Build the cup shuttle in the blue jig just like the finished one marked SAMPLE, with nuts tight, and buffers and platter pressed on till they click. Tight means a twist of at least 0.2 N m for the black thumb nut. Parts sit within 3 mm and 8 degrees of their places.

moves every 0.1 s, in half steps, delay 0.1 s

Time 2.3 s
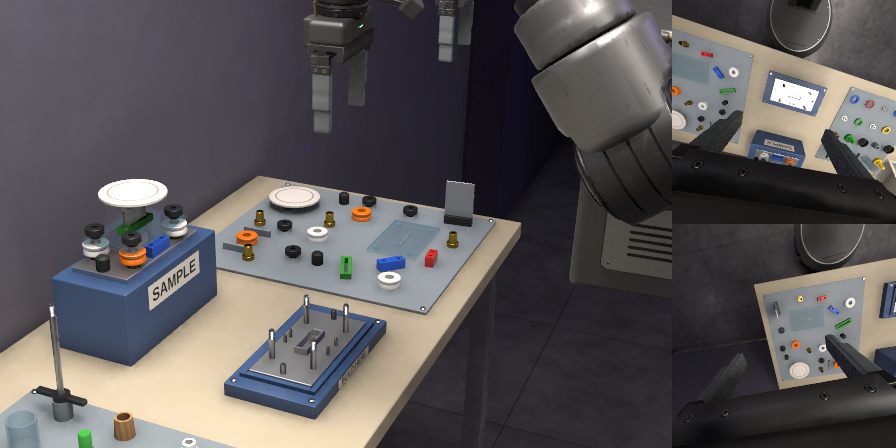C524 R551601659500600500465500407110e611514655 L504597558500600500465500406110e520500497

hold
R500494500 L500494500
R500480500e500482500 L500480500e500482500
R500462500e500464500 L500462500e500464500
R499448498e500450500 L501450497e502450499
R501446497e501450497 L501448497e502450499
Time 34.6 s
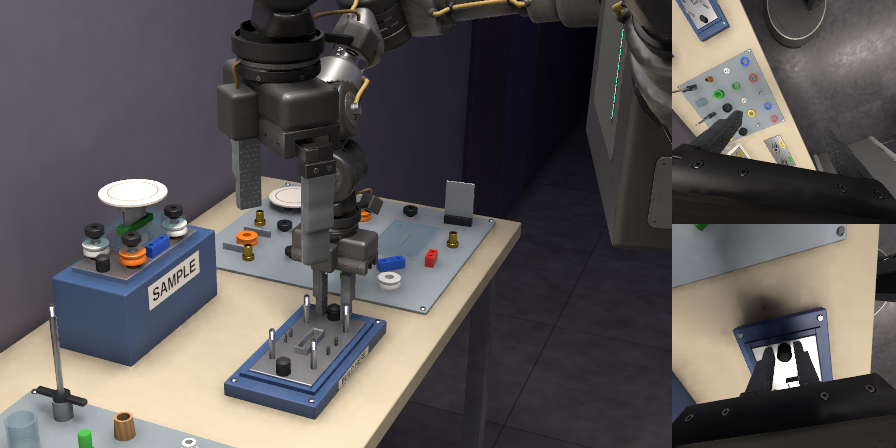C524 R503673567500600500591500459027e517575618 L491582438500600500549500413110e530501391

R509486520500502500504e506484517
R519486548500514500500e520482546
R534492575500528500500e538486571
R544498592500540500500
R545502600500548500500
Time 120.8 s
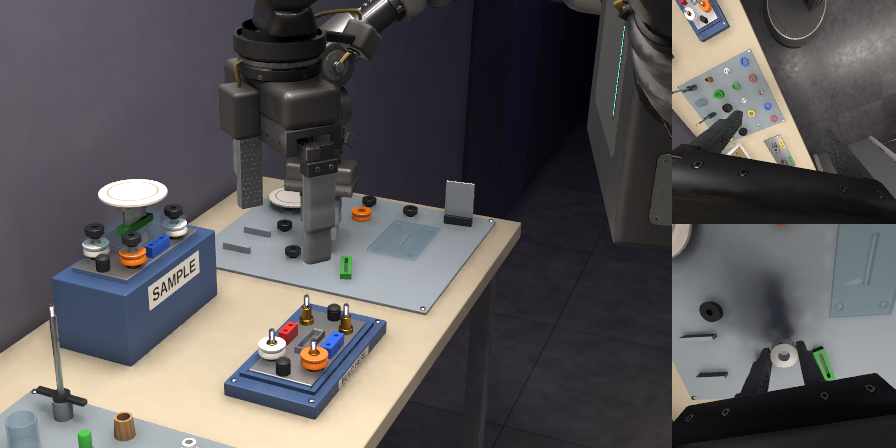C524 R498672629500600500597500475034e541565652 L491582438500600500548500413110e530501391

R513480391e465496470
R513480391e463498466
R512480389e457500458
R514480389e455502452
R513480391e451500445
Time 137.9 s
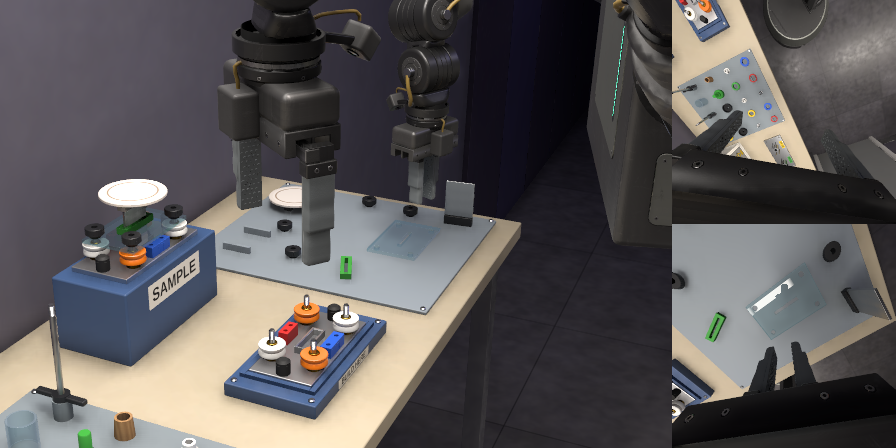C524 R540656636500600500567500574021e577557670 L491582438500600500549500413110e530501391

R563500592502448499500
R560500589502456499500
R555500583502468499500
R542502564500480500500
R528506542
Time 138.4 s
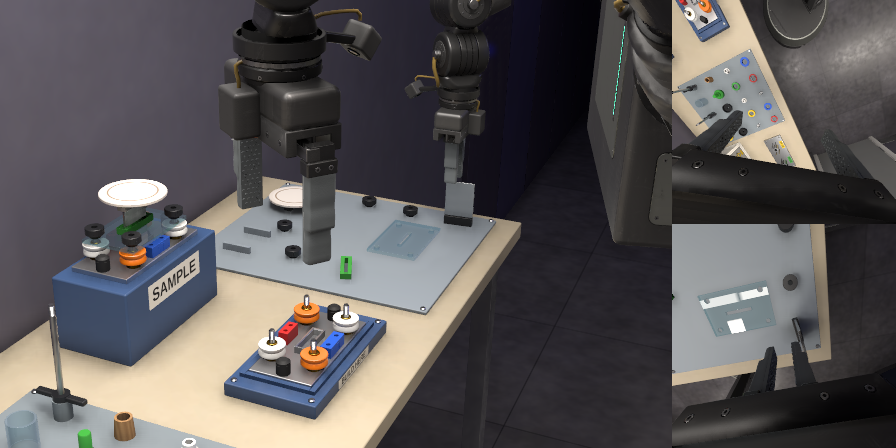C524 R555656660500600500536500593021e607558673 L491582439500600500548500413110e530501391

R514508522
R504504509
hold
R500500500
hold
R502502499500498500500
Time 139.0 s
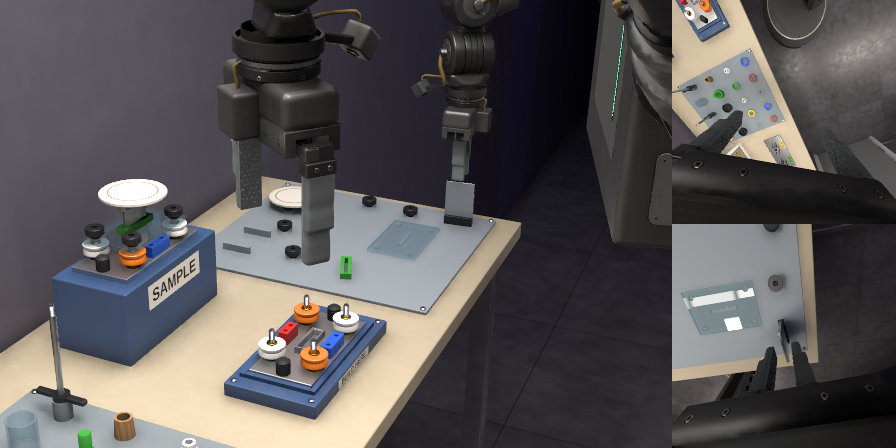C524 R557657663500600500534500594021e609559673 L491582438500600500549500413110e530501391

R500510500500496500500
R500522500500492500500
R500534500
R500538500
R500530500
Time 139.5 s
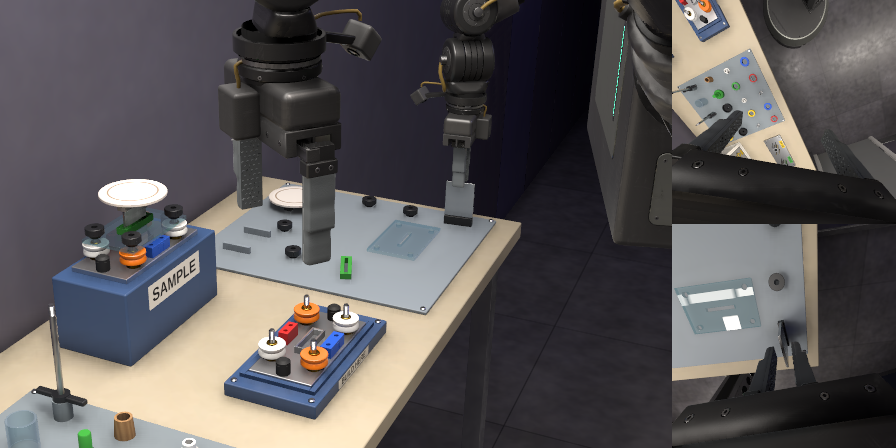C524 R557661663500600500531500595021e607559673 L491582438500600500548500413110e530501391

R500518500
hold
hold
hold
R500500500500500500478
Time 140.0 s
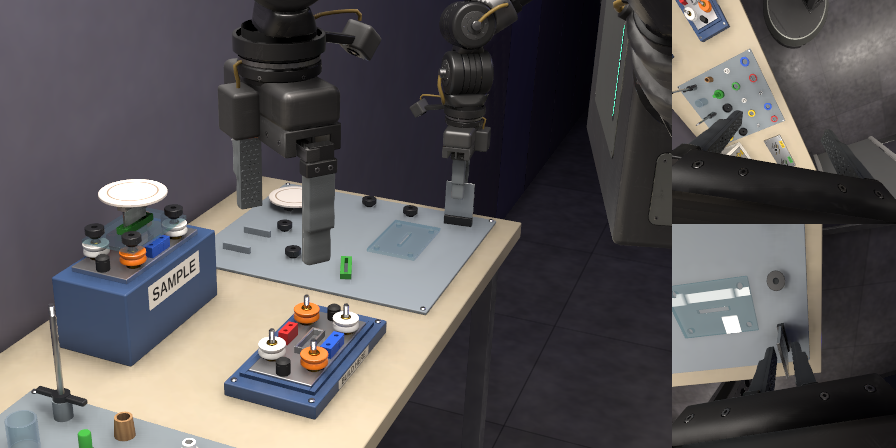C524 R557666663500600500531500595021e605559673 L491582438500600500548500413110e530501391

hold
hold
hold
hold
hold
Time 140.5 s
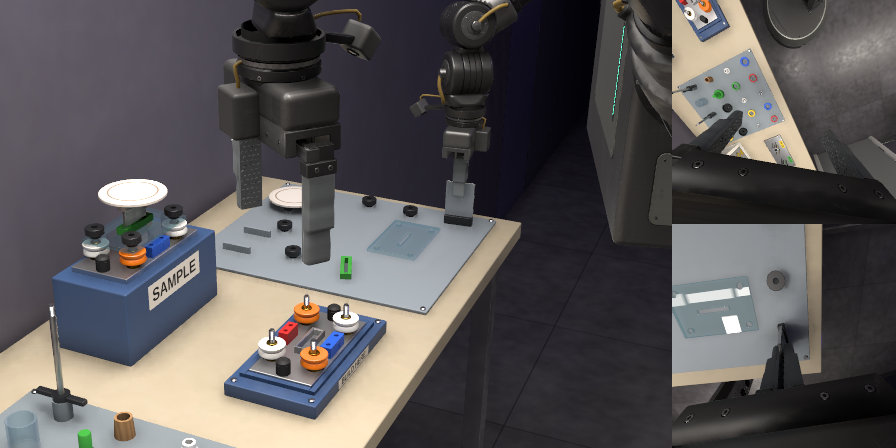C524 R557666663500600500531500595003e605559673 L491582438500600500548500413110e530501391

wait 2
R497488493
R489476481
R473472451501492502500
R456474421500484500500
R446480404500472500500
R442484399499464498500
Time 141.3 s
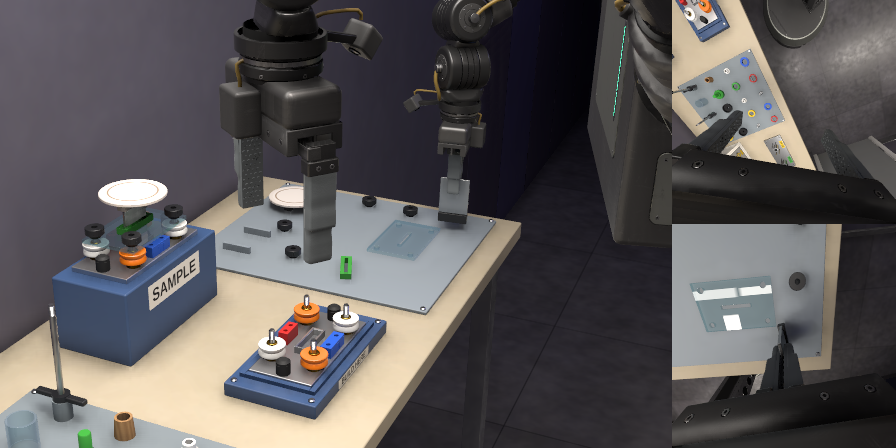C524 R551660651500600500524500597003e596559673 L491582439500600500549500413110e530501391

R441488397500458500500
R443488396500456500500e378494478
R443488396500456500500e372492468
R443486396498456501500e374490458
R442486395498456501500e376494448 Le504506498
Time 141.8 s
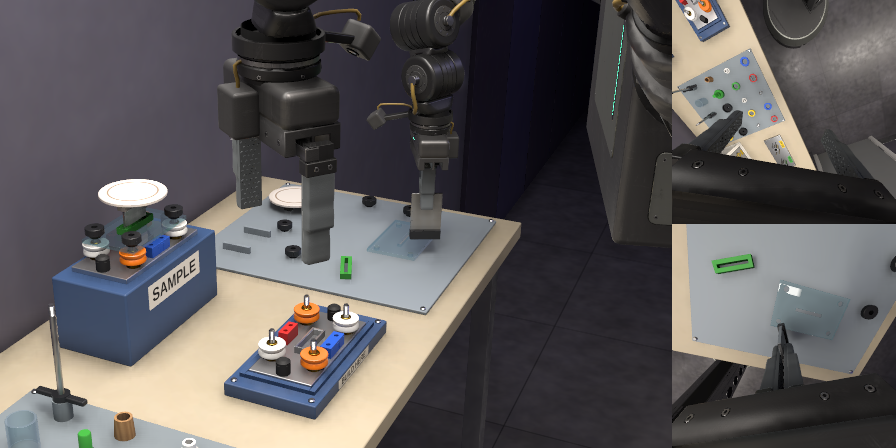C524 R538658628500600501491499600003e571558669 L491582439500600500548500413110e530501391

R442486395500456500500
R440486395500456500500
R443488398499458498500
R443486398500458500500
R443486396500456500500
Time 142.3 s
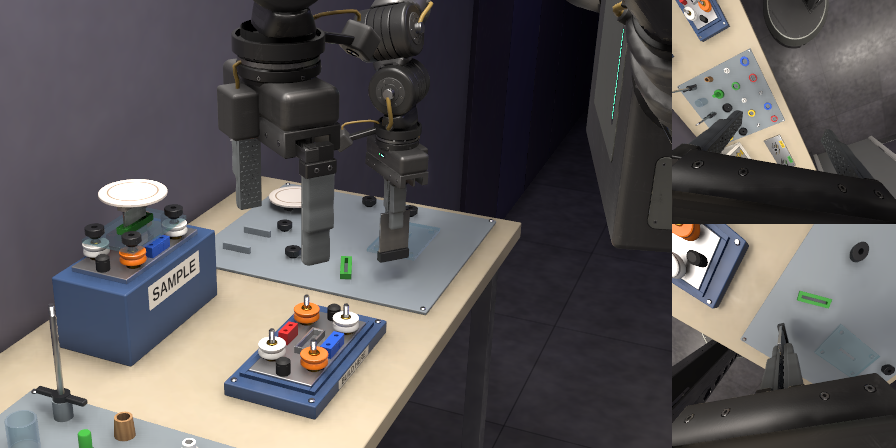C524 R522654599500600500451500587003e536557648 L491582438500600500549500413110e530501391

R443488398498456501500e415488409
R443488396498456501500
R443486396498456501500
R443486396500458500500
R443486396500458500500
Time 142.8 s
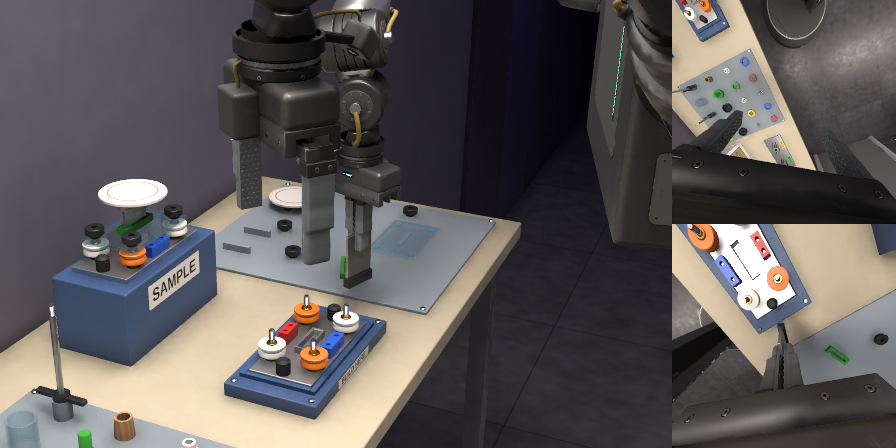C524 R510652576500600500424500565003e520555629 L491582438500600500548500413110e530501391

R443490396500462500500
R447502406498472501500
R454516418499484503500
R471526450
R488530479
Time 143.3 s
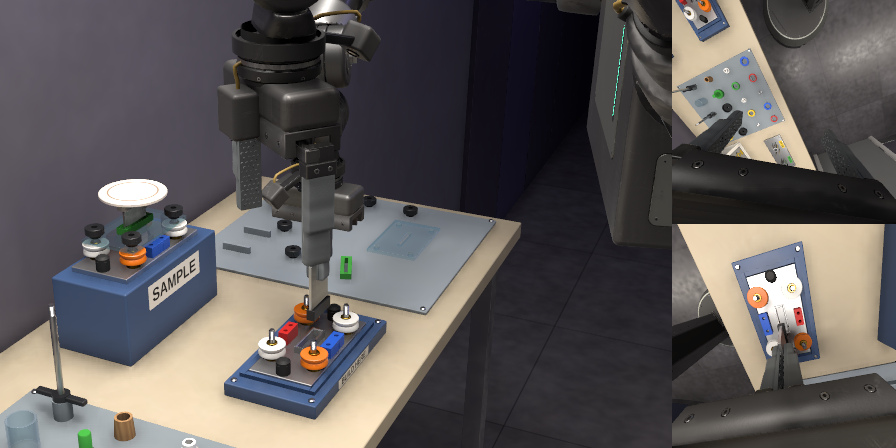C524 R496651551500600500409500542003e510555604 L491582438500600500549500413110e530501391

R497522499500500500500
R501514502
R503506501
R502504499
hold
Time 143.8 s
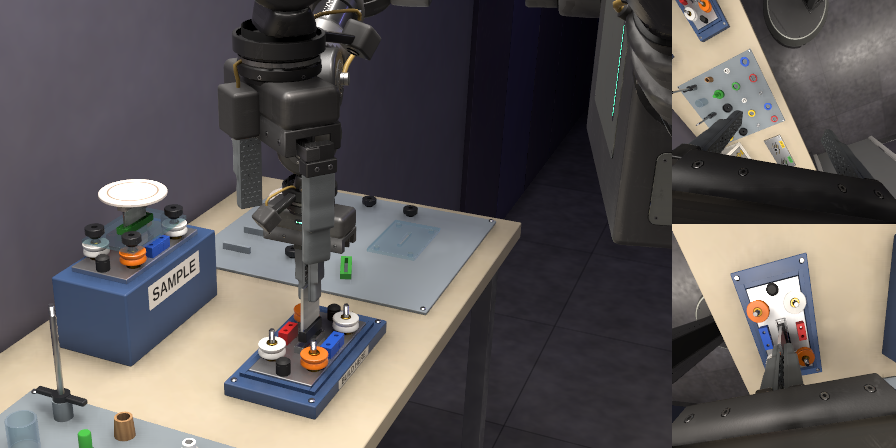C524 R495656549500600500409500541003e509559600 L491582439500600500548500413110e530501391

hold
hold
hold
hold
hold
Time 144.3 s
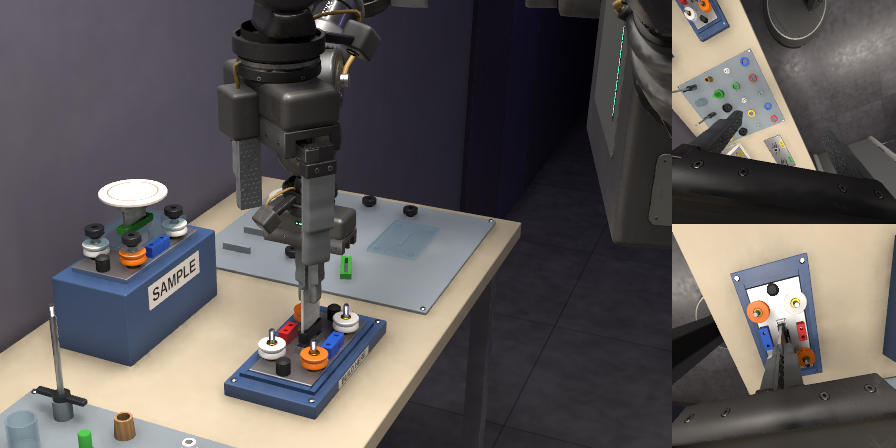C524 R495657548500600500409500541003e509559600 L491582438500600500548500413110e530501391

R499500498
R497502499
R499506498
R500508500
R500510500
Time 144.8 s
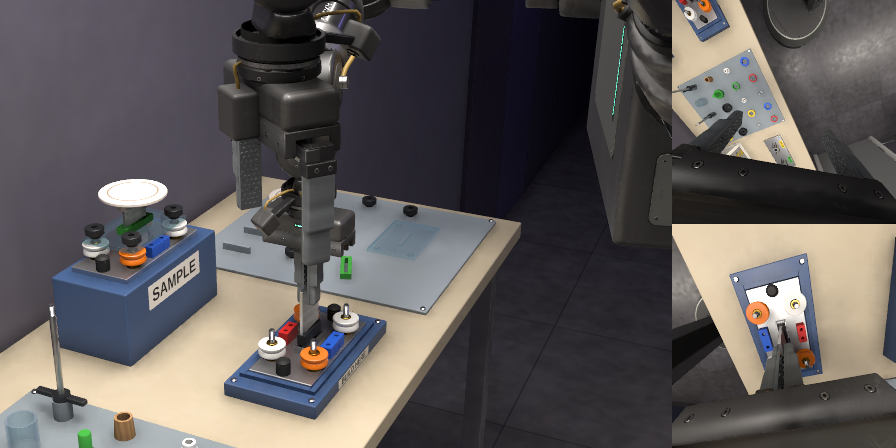C524 R494657548500600500409500541003e509560600 L491582438500600500549500413110e530501391

R501510502
R500510500
R500510500
hold
hold
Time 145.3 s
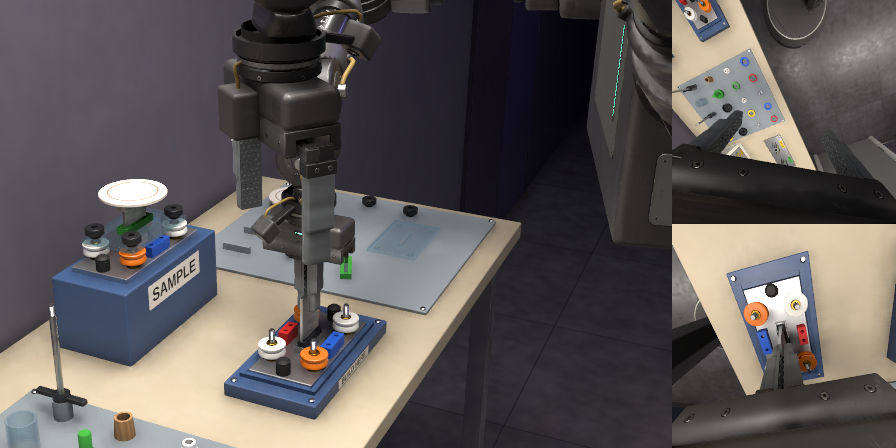C524 R494660548500600500409500541003e509561599 L491582438500600500548500413110e530501391

hold
R500500500498500501511
hold
hold
hold
R502496505
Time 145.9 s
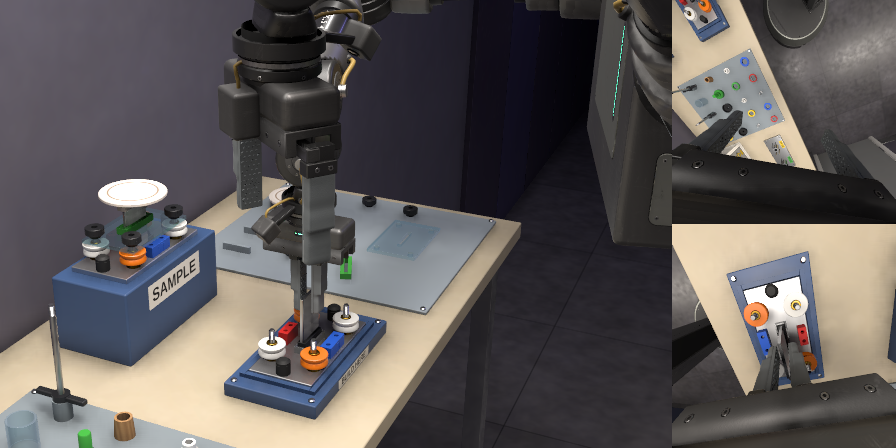C524 R494660548500600500409500541014e509562600 L491582438500600500548500413110e530501391

R507488515
R516488536500500500540
R528498567500500500540e517488558
R536508591500500500540
R541512602500500500540
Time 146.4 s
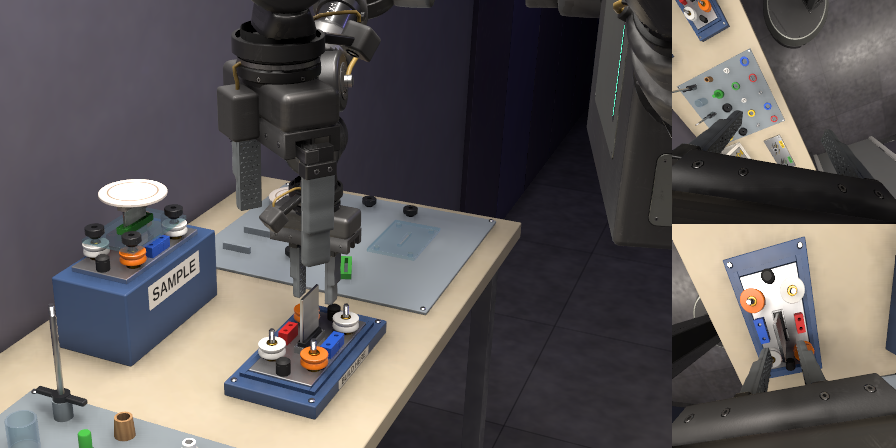C524 R498659557500600500409500541050e512559611 L491582438500600501548500413110e530500391

R545516605500500500540
R542516604500500500528
R544516603
R544516603
R542516604
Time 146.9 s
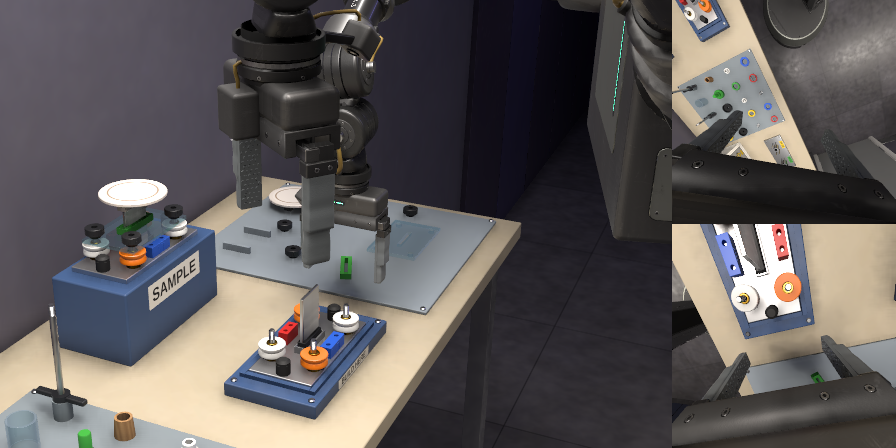C524 R507662581500600500409500541099e522561631 L491582438500600500548500413110e530500391

R543516606e571498580
R542516604
R542516604
R543514601
R543516601e594512563
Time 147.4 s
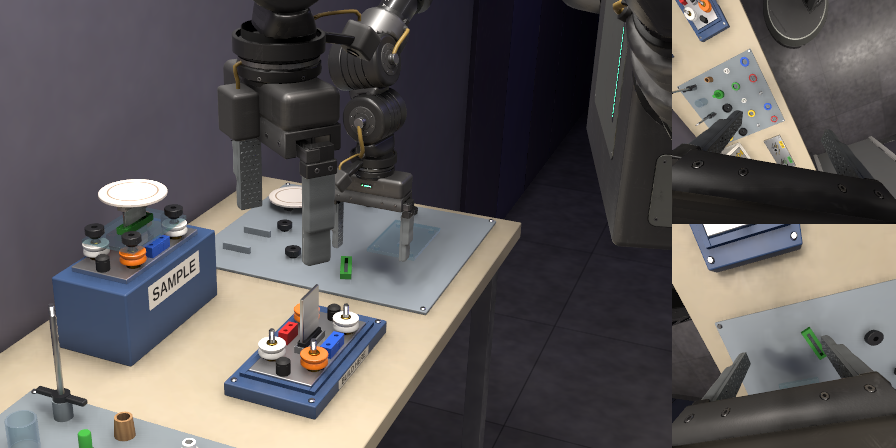C524 R518666607500600500409500541099e541561652 L491582438500600500549500413110e530501391

R542516604e598514557
R543518606
R541516600
R539516592
R530516572
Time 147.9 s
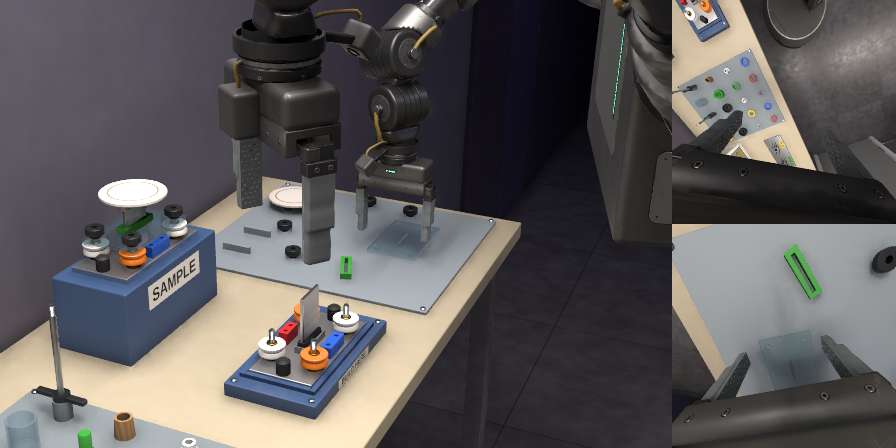C524 R528671633500600499409500541099e564563665 L491582439500600500548500413110e530501391

R521516547
R509510525
R502504510
hold
hold
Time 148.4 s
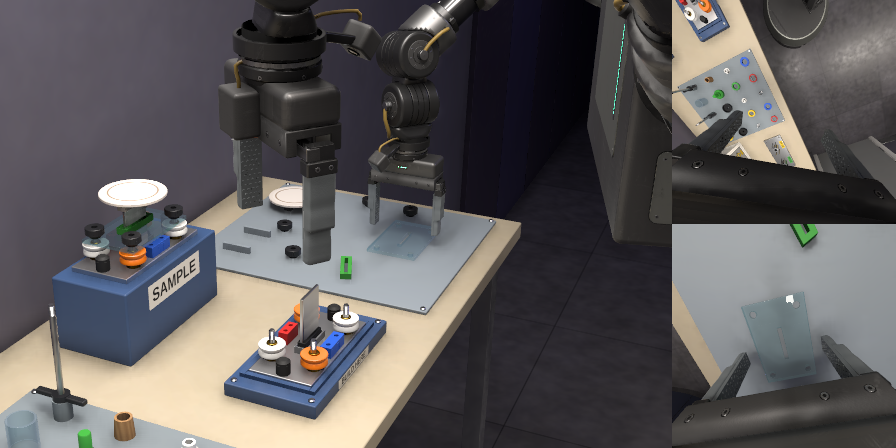C524 R533674644500600500409500541099e573564669 L491582438500600500549500413110e530501391

hold
R500508500
R499518498
R501524497
R501524497
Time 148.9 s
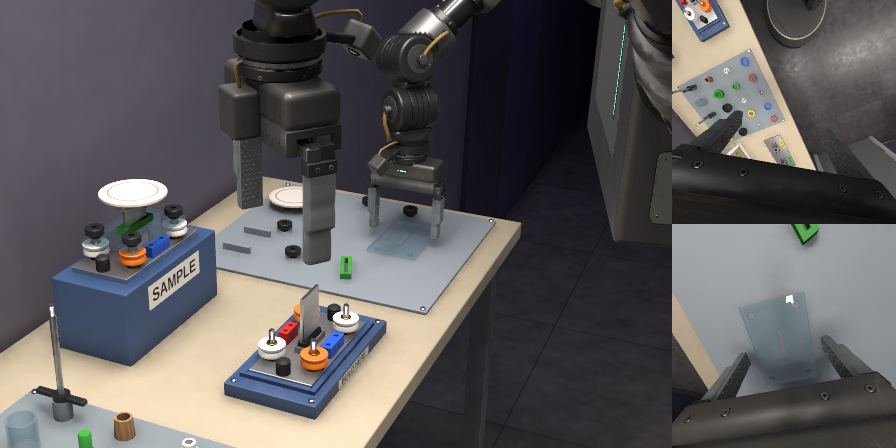C524 R533676644500600500409500541099e572564668 L491582438500600500548500413110e530501391

R500516500
R500510500e502512499
Re504510500
hold
R500500500
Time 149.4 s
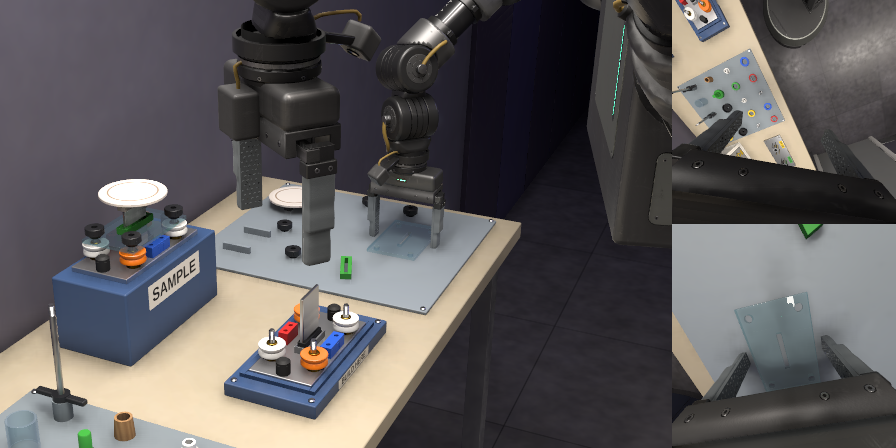C524 R533679644500600500409500541099e571567668 L491582438500600500549500413110e530501391

R500500500500500500474
hold
R500500500
hold
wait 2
R499488492
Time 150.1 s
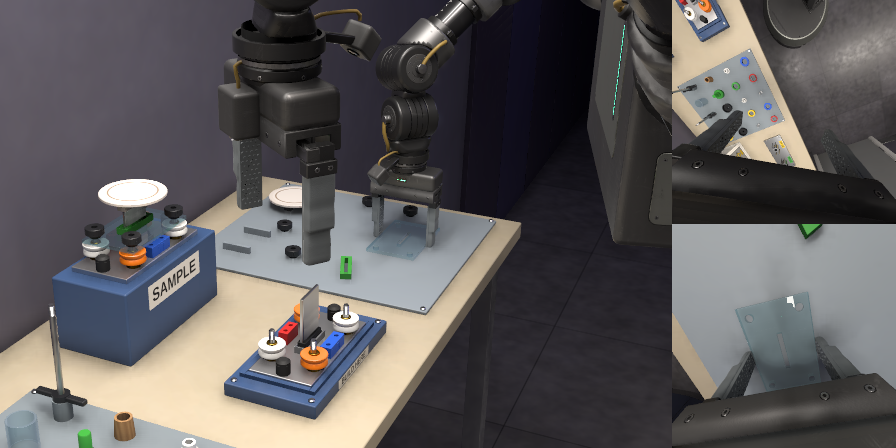C524 R533679644500600500409500541083e571567668 L491582438500600500548500413110e530501391

R494474481
R481462452
R467458423
R458460401
R457464394
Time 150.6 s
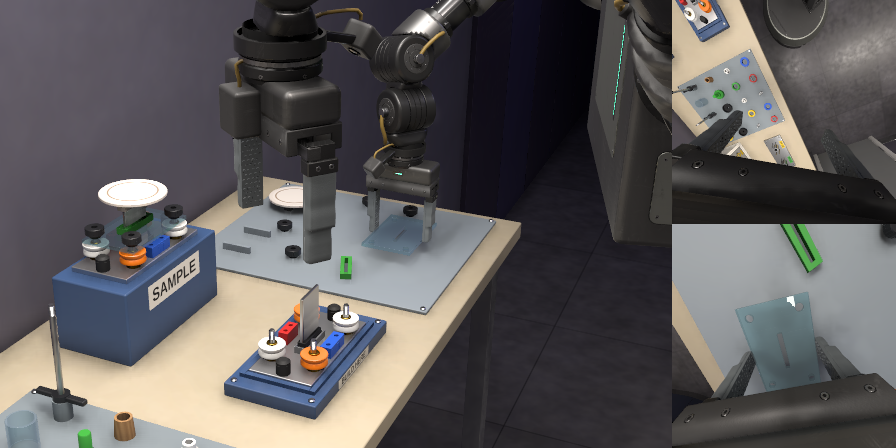C524 R528672633499600500409500541083e563566665 L491582439500600500549500413110e530501391

R455466395
R457466394e406490448
R457466394e406486441
R457464394e407482434
R457464394
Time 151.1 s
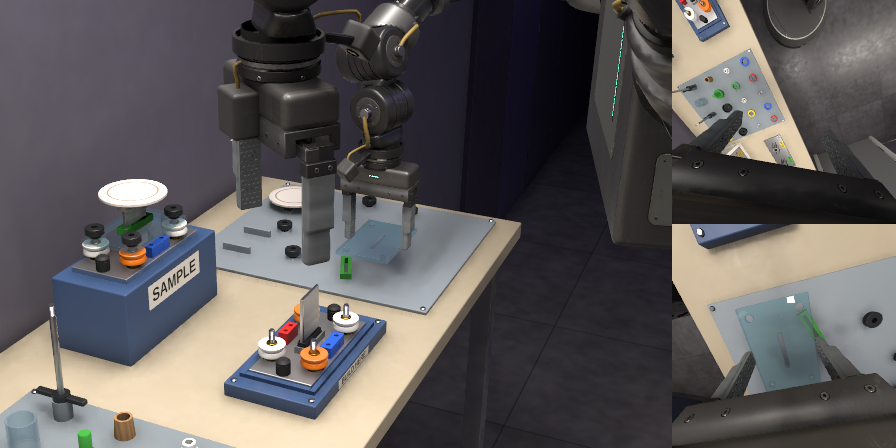C524 R518663607500600500409500541083e541563651 L491582439500600500549500413110e530501391

R456464393
R457466394
R458466396
R457466394
R459466394e433466399
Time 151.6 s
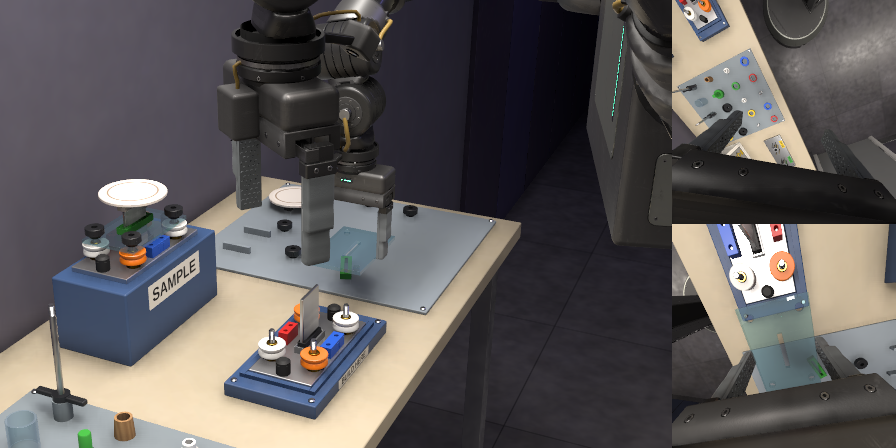C524 R507655580500600500409500541083e521560630 L491582438500600500548500413110e530501391

R458466392e439454394 Le500500500
R457468394e450460398
R459480400
R465496413
R477514444
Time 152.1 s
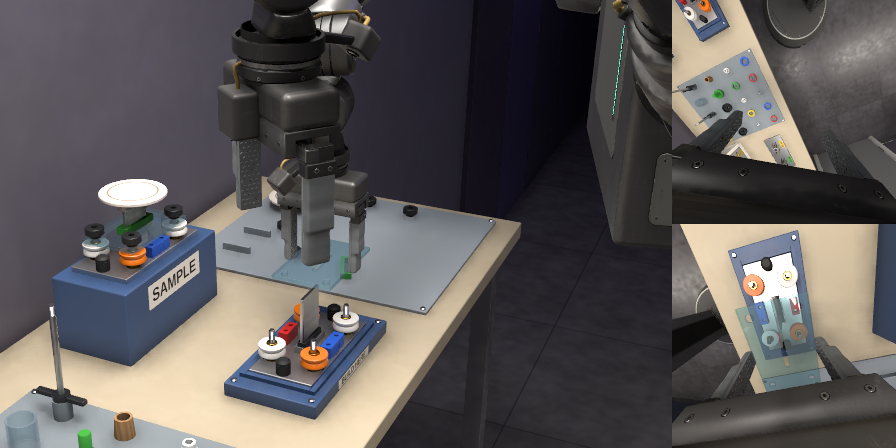C524 R497648554500600500409500541083e510553605 L491582438500600500549500413110e530501391

R489524476
R498522496
R501514502
R501506502
hold
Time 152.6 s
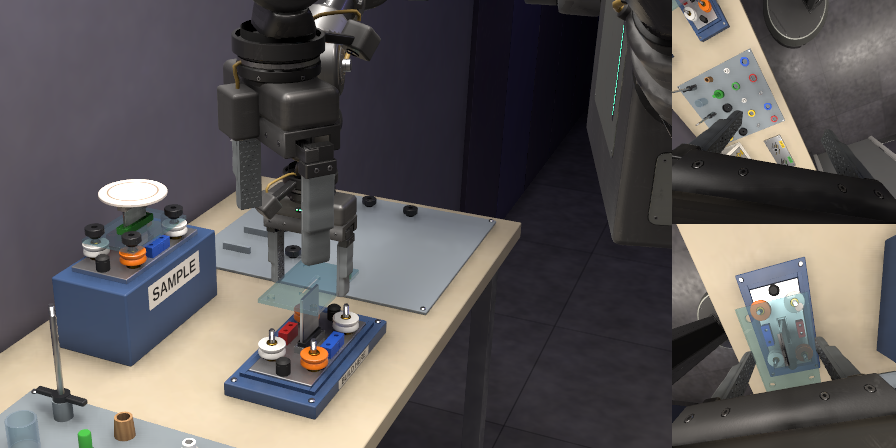C524 R495652548500600500409500541083e509557601 L491582439500600500548500413110e530501391

R500502500
hold
hold
hold
hold
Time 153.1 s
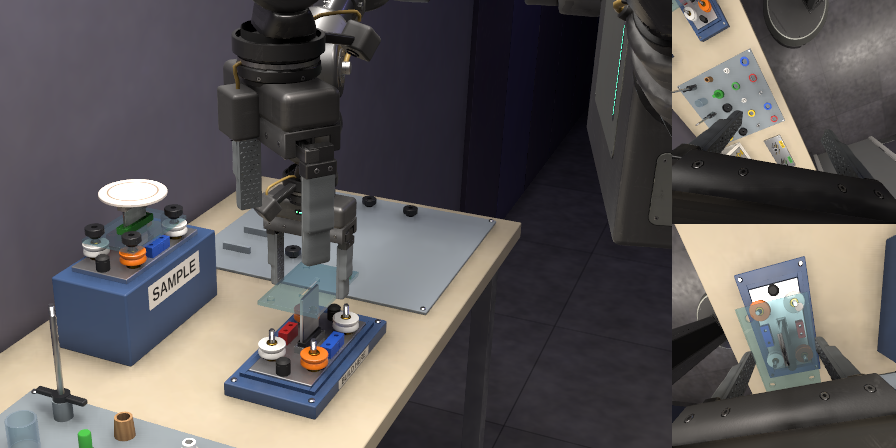C524 R495653548500600500409500541083e509557601 L491582438500600500548500413110e530501391

R501500502
R501504502
R500508500
R500510500
R502512499
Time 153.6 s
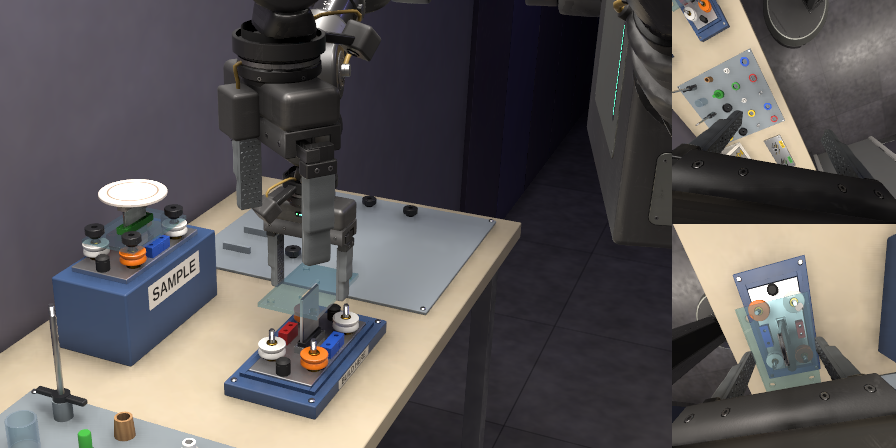C524 R494654549500600500409500541083e509558601 L491582438500600500549500413110e530501391

R502512499
R500512500
R500510500
R501510502
R501512502
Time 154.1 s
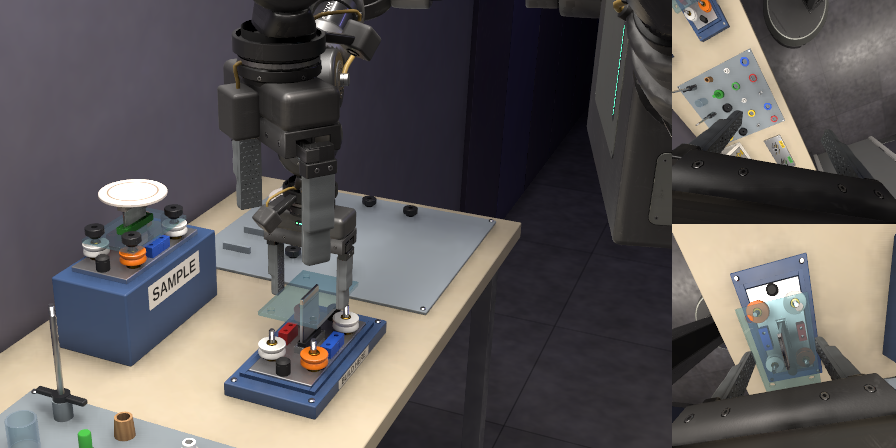C524 R495657549500600500409500541083e509560601 L491582438500600500548500413110e530501391

R500512500
R500512500
R500510500
R500510500
R502510499
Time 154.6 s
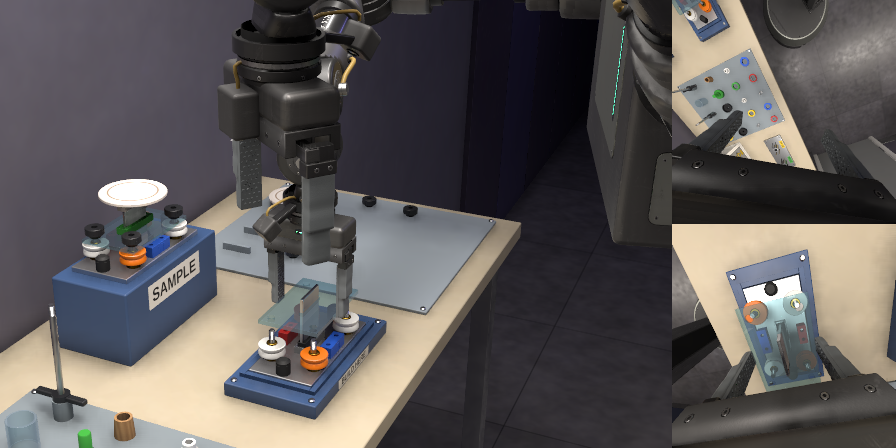C524 R495660549500600500409500541083e509562601 L491582438500600500548500413110e530501391

R502512499
R500512500
R500512500
R500512500
R500512500
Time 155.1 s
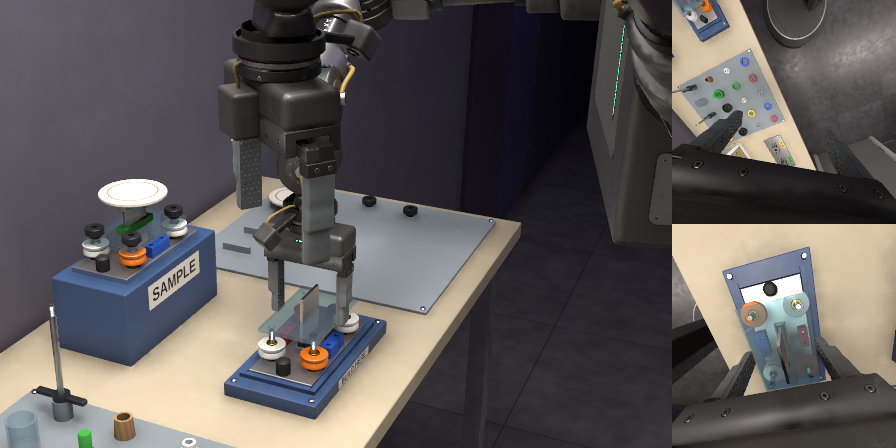C524 R495663549500600500409500541083e509564600 L491582438500600500548500413110e530501391

R500510500
R501510502
R501510502
R500512500
R500512500
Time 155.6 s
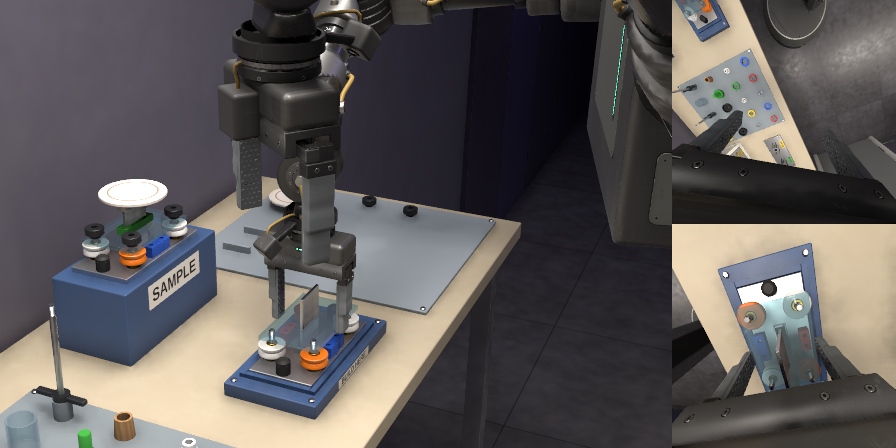C524 R495666549500600500409500541083e509567600 L491582438500600500548500413110e530501391

R502510499
hold
hold
R500500500
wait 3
R500500500500500500510
R500500500500500500509
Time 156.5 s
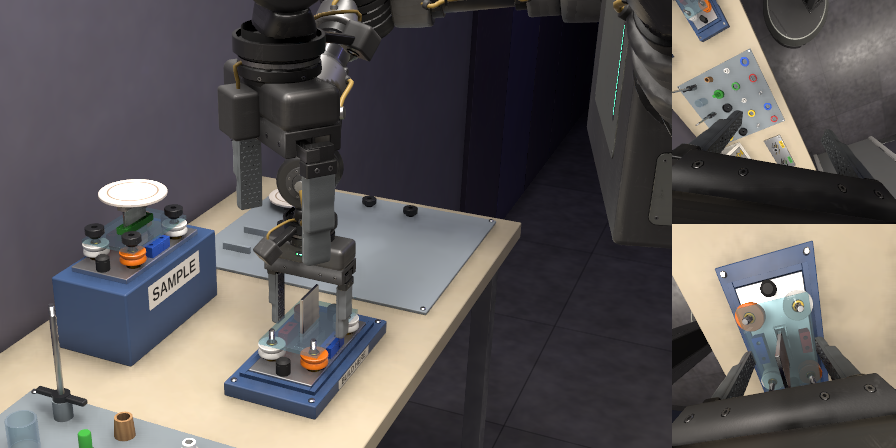C524 R495667549500600500409500541083e509568599 L491582438500600500548500413110e530501391

hold
hold
R500494500
R500478500
R500460511
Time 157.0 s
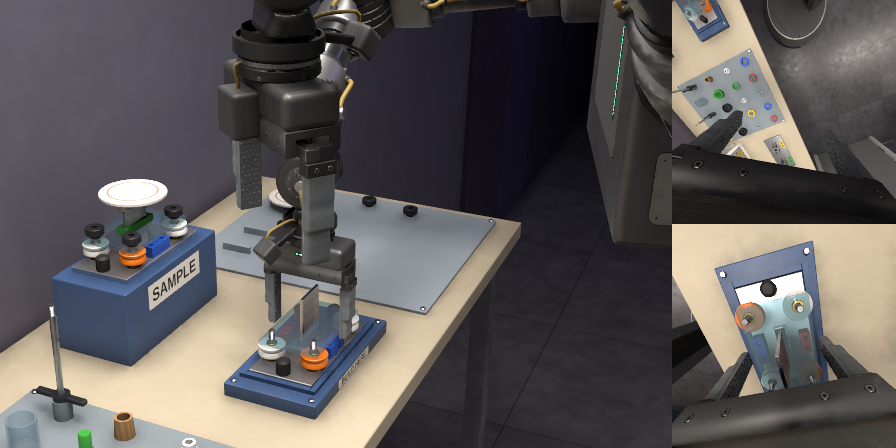C524 R495667549500600500409500541092e509568599 L491582438500600500548500413110e530501391

R499444536
R495446566500498500460
R491474596499494498460
R490506614499492498463
R489522621500492500500
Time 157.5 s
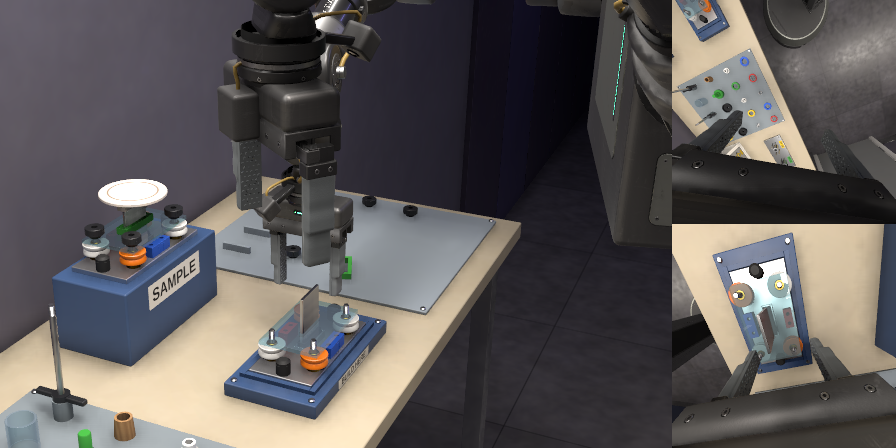C524 R493657560500600500408500539064e512559611 L491582438500600501548500413110e530501391

R488528619500492500500
R489528617500492500500
R489528617500492500500
R489526617500492500500e538498555
R490526619500492500500e535498548
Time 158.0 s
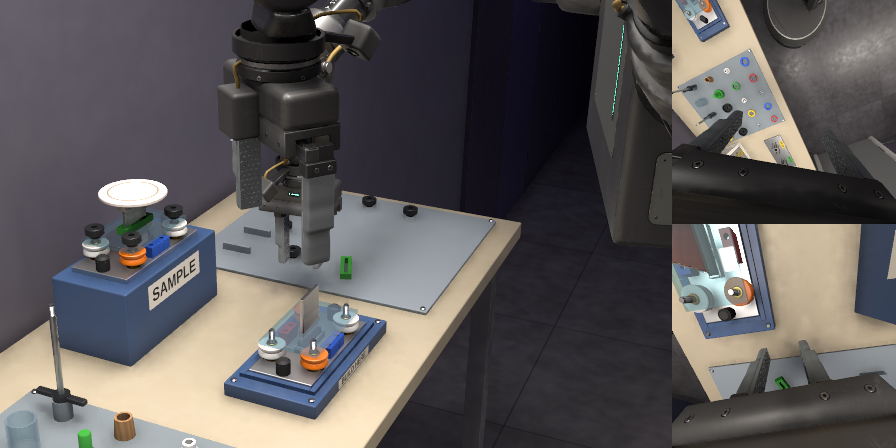C524 R490663590500600499406500533041e522561631 L491582438500600500548500413110e530501391

R489526617501492502500e536508545
R491528616501492502500e533510540
R489528608500492500500e526512528
R491524592
R493522562
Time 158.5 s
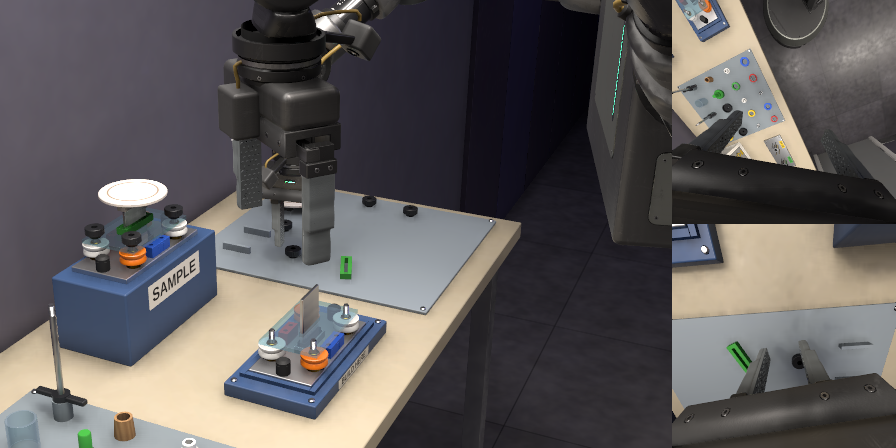C524 R487670619500600499403500526041e530562641 L491582439500600500549500413110e530501391

R496516535501498502500
R499508513
hold
hold
hold
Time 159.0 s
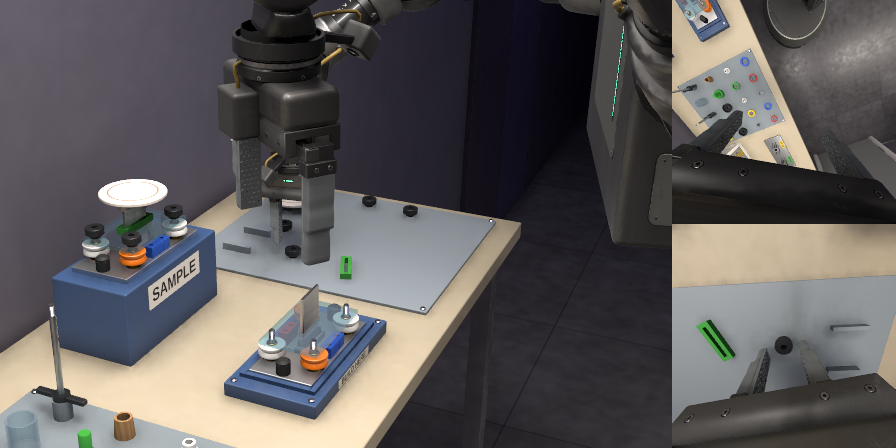C524 R486673628500600499403500524041e532565643 L491582438500600500549500413110e530501391

R499512498
R500524500
R502526499
R500516500
R500508500
